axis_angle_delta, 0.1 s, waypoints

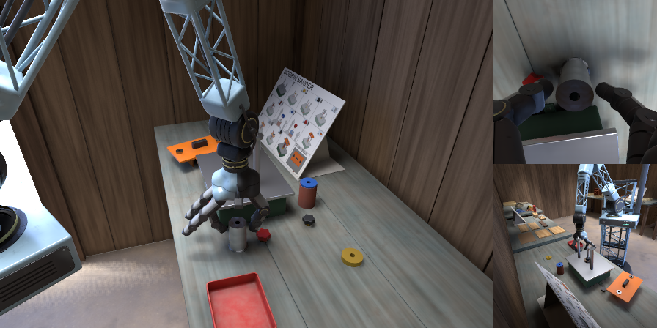R 535 -147 71, 0 0 -100, -71 71 0, 56, tips 0 -41 176, 30 124 158, 0 38 178, -30 124 157. Camera 56 -635 663, 62 59 -52, 68 -73 -1

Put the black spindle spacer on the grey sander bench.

position: 0.0 0.0 0.0; rotation: 0.57 0.33 -0.75 0.4; gripper: 5.6; thumb: 0.0 0.1 0.0; index: 0.0 0.0 0.0; middle: 0.0 -0.1 0.0; ring: 0.0 0.0 0.0
